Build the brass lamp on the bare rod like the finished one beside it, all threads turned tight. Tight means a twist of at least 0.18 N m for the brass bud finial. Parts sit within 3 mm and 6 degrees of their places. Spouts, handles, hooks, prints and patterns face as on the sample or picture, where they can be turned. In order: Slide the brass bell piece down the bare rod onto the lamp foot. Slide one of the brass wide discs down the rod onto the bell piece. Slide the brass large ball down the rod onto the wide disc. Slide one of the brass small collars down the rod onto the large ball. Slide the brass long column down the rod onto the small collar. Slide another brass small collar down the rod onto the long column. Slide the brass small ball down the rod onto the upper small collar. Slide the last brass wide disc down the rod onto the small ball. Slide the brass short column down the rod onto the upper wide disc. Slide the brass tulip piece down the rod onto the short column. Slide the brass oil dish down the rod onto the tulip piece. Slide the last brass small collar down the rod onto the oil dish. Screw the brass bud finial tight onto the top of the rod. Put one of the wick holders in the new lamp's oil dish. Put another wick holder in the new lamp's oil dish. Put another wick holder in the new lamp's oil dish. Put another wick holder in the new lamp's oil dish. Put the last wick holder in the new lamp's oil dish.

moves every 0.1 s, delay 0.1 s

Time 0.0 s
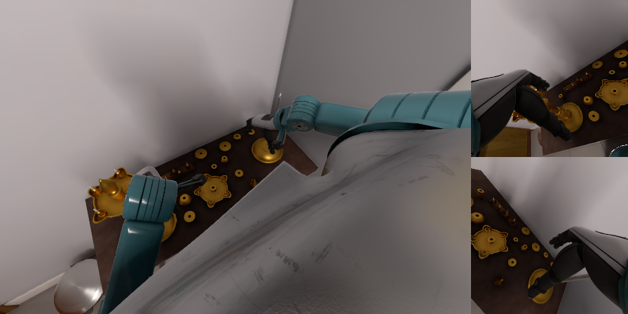C557 R521631350500600500433500574096t515488623i521606624m504606625e601569300 L452618297500600500567500426096t515512623i521394624m504394625e447602217 E457557

hold
R498501495499500501500
R496502488497500503500
R492503479495500505500
R489503471494500507500
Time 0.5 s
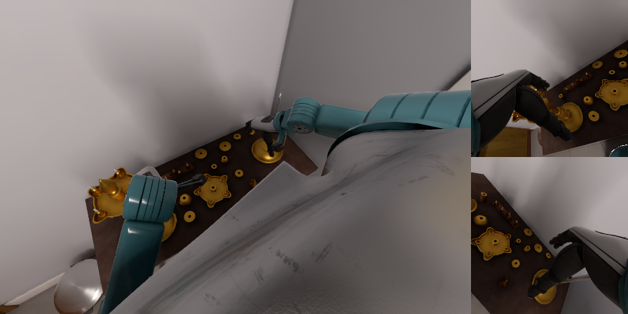C557 R519632346496600496433500574096t515488623i521606624m504606625e601571298 L452618297500600500567500426096t515512623i521394624m504394625e447602217 E457557

R487505464492500508500
R485506460491500510500
R484506458491500510500
R484506458491500510500
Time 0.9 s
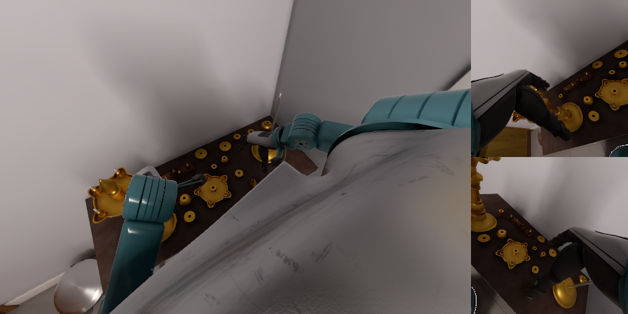C557 R512634329483597484433500574096t515488623i521606624m504606625e602574289 L452618297500600500567500426096t515512623i521394624m504394625e447602217 E457557

R484506458490500510500
R484507458490500510500
R485506460491500510500
R486505464492500509500
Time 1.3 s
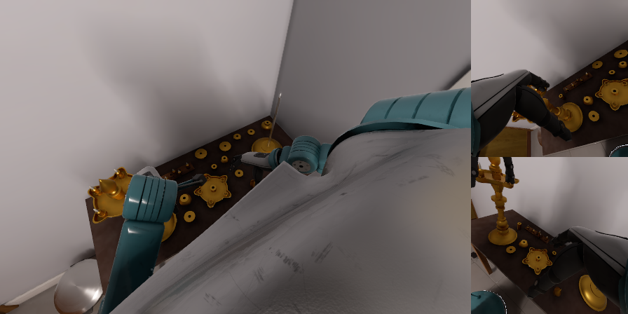C557 R504637311469591472433500574096t515488623i521606624m504606625e601578279 L452618297500600500567500426096t515512623i521394624m504394625e447602217 E457557

R489504472494500507500
R492504480495500505500
R496503489497500503500
R499501496
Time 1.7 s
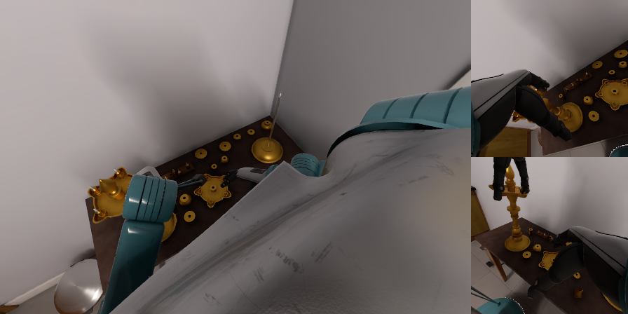C557 R500638301462586466433500574096t515488623i521606624m504606625e601579274 L452618297500600500567500426096t515512623i521394624m504394625e447602217 E457557

R500500499
hold
hold
Le494499501
Le485497504
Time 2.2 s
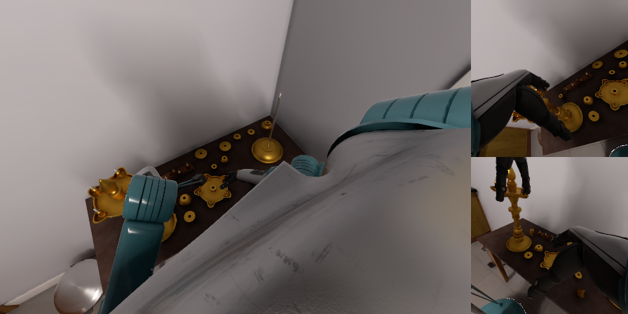C557 R500638301462586465433500574096t515488623i521606624m504606625e600579274 L452618297500600500567500426096t515512623i521394624m504394625e446602217 E457557

Le480496505
hold
hold
hold
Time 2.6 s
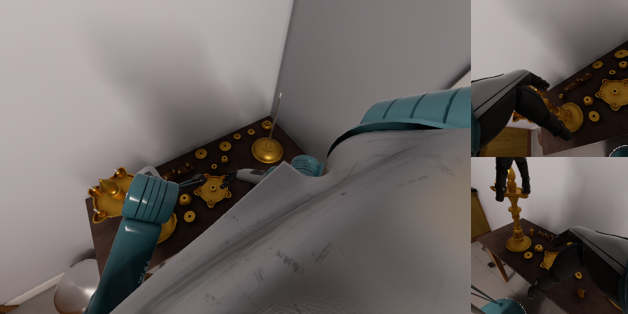C557 R500638301462586466433500574096t515488623i521606624m504606625e600579274 L452618297500600500567500426096t515512623i521394624m504394625e441601218 E457557

hold
B500499495
B501497488
B502495480
B503493473
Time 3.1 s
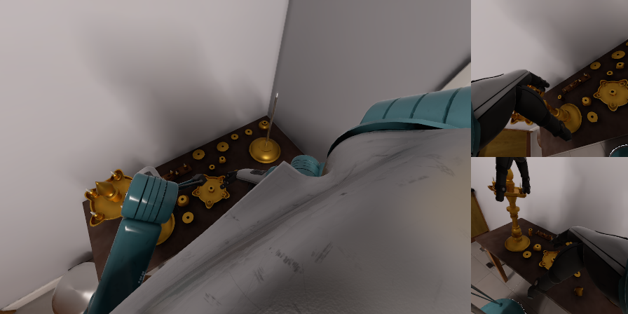C557 R500638301462586466433500574096t515488623i521606624m504606625e601579274 L452618297500600500567500426096t515512623i521394624m504394625e442601218 E457557

B503492465
B503490458
B504489452
B504487446
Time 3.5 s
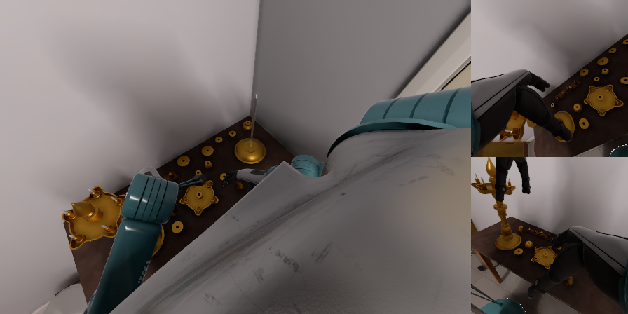C557 R500638301462586466433500574096t515488623i521606624m504606625e601579274 L452618297500600500567500426096t515512623i521394624m504394625e442601218 E457557

B505486440
B505484435
B505483430
B505482427
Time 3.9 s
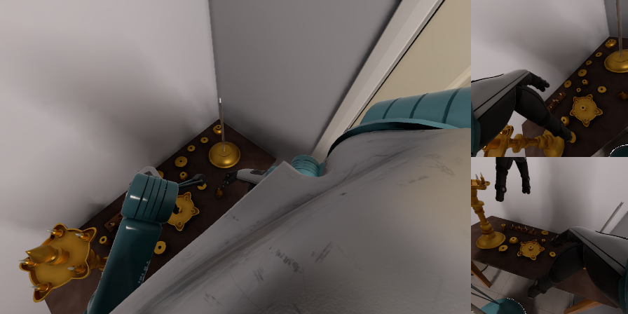C557 R500638301462586465433500574096t515488623i521606624m504606625e601579274 L452618297500600500567500426096t515512623i521394624m504394625e442601218 E457557

B506482424
B506482422
B506481420
B506480419
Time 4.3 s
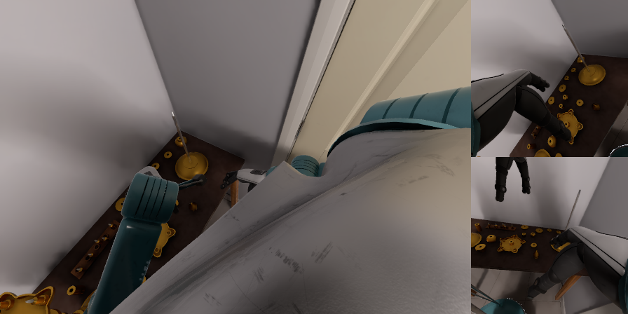C557 R501638301462586465433500574096t515488623i521606624m504606625e601579274 L452618297500600500567500426096t515512623i521394624m504394625e442601218 E457557

B506480419
B506481420
B506481421
B505482423
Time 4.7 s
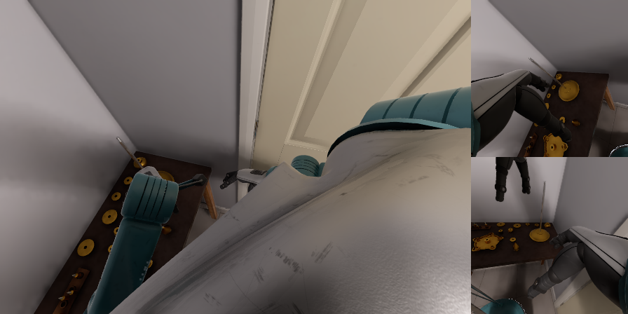C557 R500638301462586465433500574096t515488623i521606624m504606625e601579274 L452618297500600500567500426096t515512623i521394624m504394625e442601218 E457557

B505482426
B505483430
B505484435
B505486440
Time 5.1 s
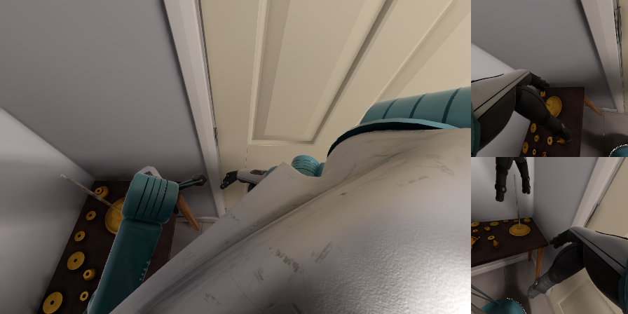C557 R500638301462586465433500574096t515488623i521606624m504606625e600579274 L452618297500600500567500426096t515512623i521394624m504394625e442601218 E457557

B505487445
B504489451
B503490457
B503491464
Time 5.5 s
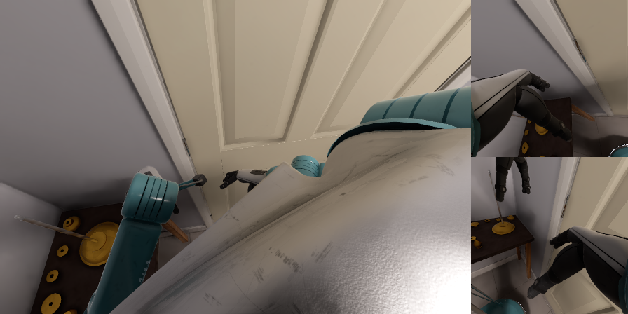C557 R500638301462586465433500574096t515488623i521606624m504606625e601579274 L452618297500600500567500426096t515512623i521394624m504394625e442601218 E457557

B503493472
B502495479
B501497487
B500499494
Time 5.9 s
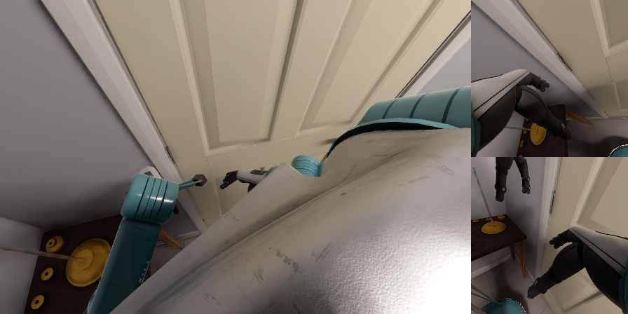C557 R500638301462586465433500574096t515488623i521606624m504606625e601579274 L452618297500600500567500426096t515512623i521394624m504394625e442601218 E457557

hold
hold
hold
hold
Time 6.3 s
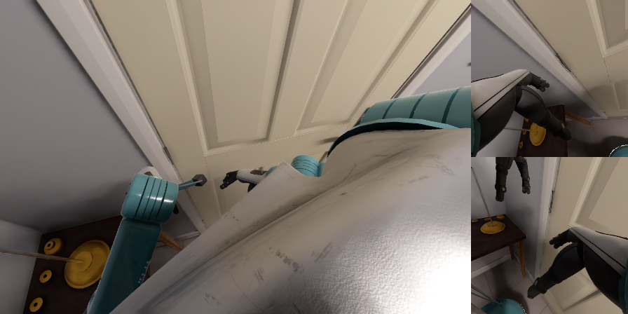C557 R500638301462586465433500574096t515488623i521606624m504606625e601579274 L452618297500600500567500426096t515512623i521394624m504394625e442601218 E457557

hold
hold
R500502500 L500502500e496501501
R500506500e500506500 L500506500e490503503
R500511500e500511501 L500511500e489508503
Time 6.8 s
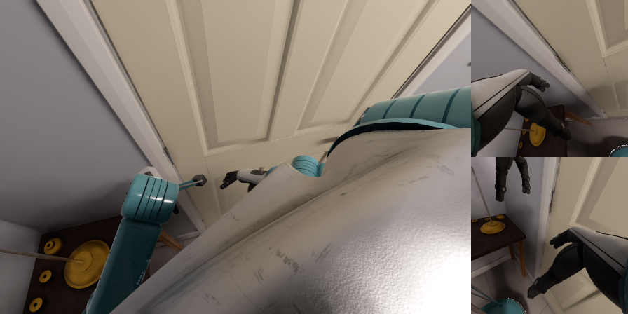C557 R500638301462586465433500574096t515488623i521606624m504606625e601579274 L452618297500600500567500426096t515512623i521394624m504394625e440600219 E457557

R500516500e500515501 L500516500e494515502
R500520500e500519501 L500520500e498520501
R500524500e499521501 L500524500e499523500
R500527500e499522501 L500527500e500524498
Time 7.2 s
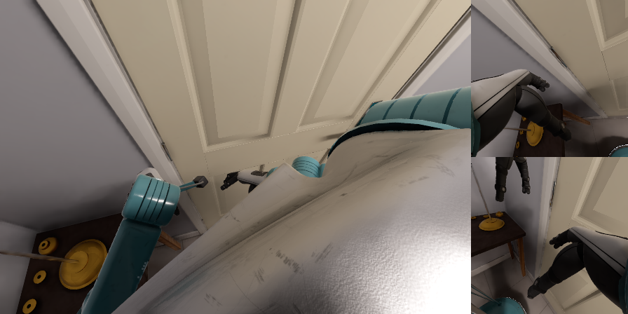C557 R501639300462586465433500574096t515488623i521606624m504606625e601579273 L452619296500600500567500426096t515512623i521394624m504394625e439600218 E457557

R500526500e499521501 L500527500e500523499
R500523500e499520501 L500523500e500522500
R500521500e499520500 L500521500e499521501
R500520500e500519500 L500520500e499521502
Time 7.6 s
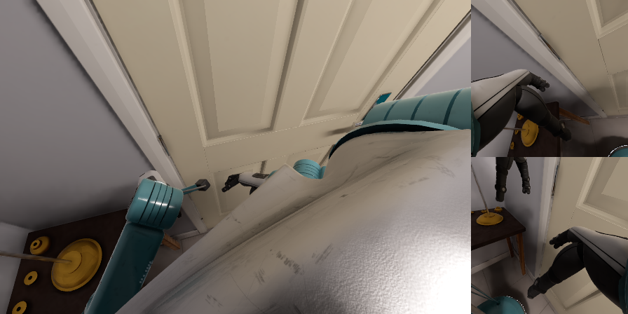C557 R502640299462586465433500574096t515488623i521606624m504606625e602578273 L453620295500600500567500426096t515512623i521394624m504394625e439601217 E457557

R500520500e500519501 L500520500e499522501
R500521500e499519501 L500521500e500522501
R500521500e499519501 L500521500e500522501
R500520500e499519500 L500520500e499522502
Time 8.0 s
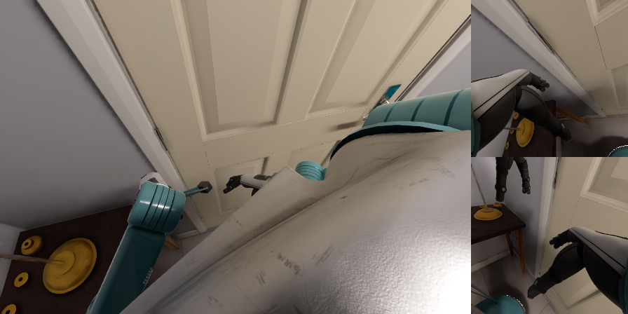C557 R503640298462586465433500574096t515488623i521606624m504606625e603577272 L454620294500600500567500426096t515512623i521394624m504394625e440601216 E457557

R500521500e499519501 L500521500e499522502
R500521500e499519501 L500521500e499522502
R501522500e499519501 L500521500e499522501
R501522500e499519501 L500522500e499522501
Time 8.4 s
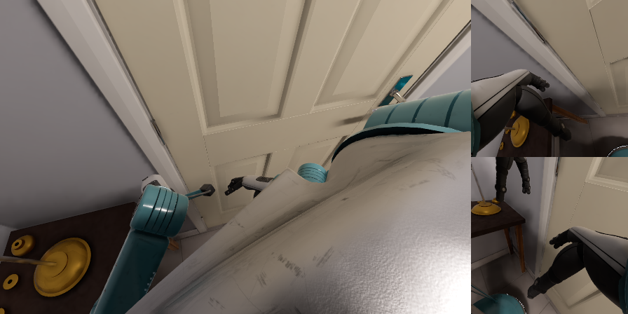C557 R505640296462586465433500574096t515488623i521606624m504606625e604576270 L456620292500600500567500426096t515512623i521394624m504394625e441601215 E457557

R500520500e499518501 L500521500e499522502
R500520500e499518501 L500520500e499522502
R500520500e499518501 L500520500e500522502
R500521500e498519501 L500521500e500523502
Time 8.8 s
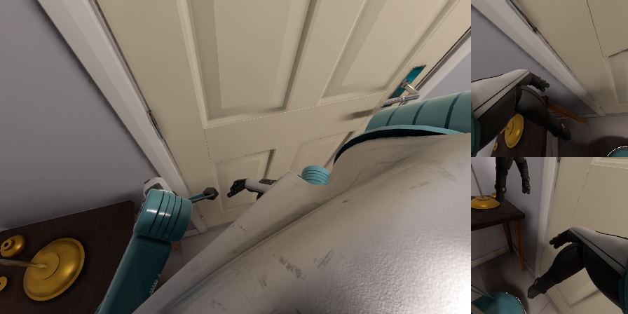C557 R506640295462586465433500574096t515488623i521606624m504606625e605575269 L458620291500600500567500426096t515512623i521394624m504394625e443602214 E457557

R500521500e498519501 L500522500e499523502
R500522500e498519501 L499522501e499523502
R500521500e498518501 L499521500e499523502
R500521500e499518501 L500520500e499523502
